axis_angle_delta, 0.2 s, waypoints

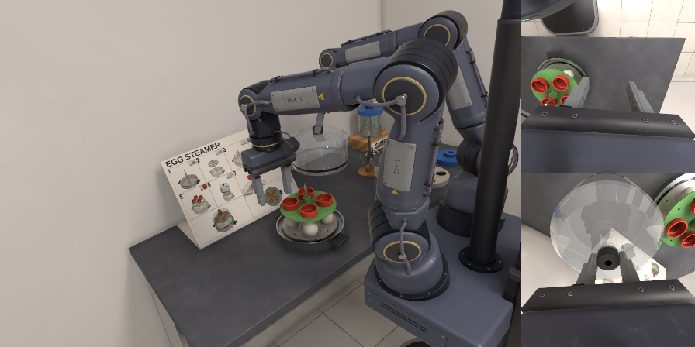R 531 -73 259, 22 18 -96, -64 77 0, 35. L 302 320 271, 0 0 -100, 15 99 0, 61. Camera -281 753 688, 74 -51 -44, -62 -77 -15

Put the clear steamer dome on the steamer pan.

right position: -2.4 4.3 2.9; rotation: 0.61 0.63 0.48 0.2; gripper: 0.0
left position: 0.0 0.0 0.0; rotation: -0.82 -0.57 -0.03 0.1
